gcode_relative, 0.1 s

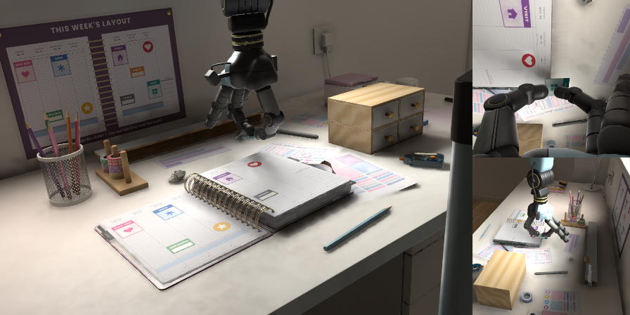R 485 -292 65, 1 -1 -100, 98 -21 1, 9, tips 0 -17 158, 30 122 159, 0 15 160, -30 124 157. Base. Camera -101 385 361, 65 -68 -36, -74 -66 -9

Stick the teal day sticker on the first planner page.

G91 G1 X-20.1 Y9.3 Z-1.5 A0.0 B0.0 C0.0 S8.5
M100 (thumb) 0.0 -0.1 -1.1
